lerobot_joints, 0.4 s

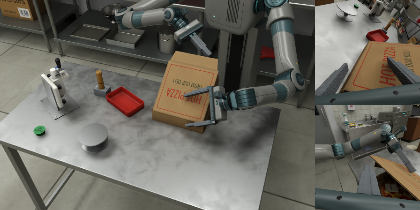R joints 74 28 -67 125 -116 46 35, 520 138 213, 21 90 -38, 93 -30 -19, 0. L joints 57 35 -32 72 -81 80 -13, 759 199 92, 20 -83 -52, -63 -52 58, 115. Torso joints 637. Base. Camera 1592 755 1030, -56 -49 -67, -62 78 -5
{"right_j1.pos": 73.8, "right_j2.pos": 27.7, "right_j3.pos": -66.8, "right_j4.pos": 125.5, "right_j5.pos": -116.1, "right_j6.pos": 46.2, "right_j7.pos": 35.0, "right_grip.pos": 0, "left_j1.pos": 57.1, "left_j2.pos": 34.7, "left_j3.pos": -31.7, "left_j4.pos": 72.2, "left_j5.pos": -80.6, "left_j6.pos": 80.0, "left_j7.pos": -12.8, "left_grip.pos": 90, "t1.pos": 637.3, "forward.pos": 0.0, "left.pos": 0.0, "turn_left.pos": 0.0}

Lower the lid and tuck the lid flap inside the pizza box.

{"right_j1.pos": 76.0, "right_j2.pos": 26.7, "right_j3.pos": -66.4, "right_j4.pos": 122.0, "right_j5.pos": -112.6, "right_j6.pos": 45.9, "right_j7.pos": 32.5, "right_grip.pos": 0, "left_j1.pos": 57.1, "left_j2.pos": 34.8, "left_j3.pos": -31.8, "left_j4.pos": 72.3, "left_j5.pos": -80.8, "left_j6.pos": 80.1, "left_j7.pos": -13.0, "left_grip.pos": 90, "t1.pos": 637.2, "forward.pos": 0.0, "left.pos": 0.0, "turn_left.pos": 0.0}
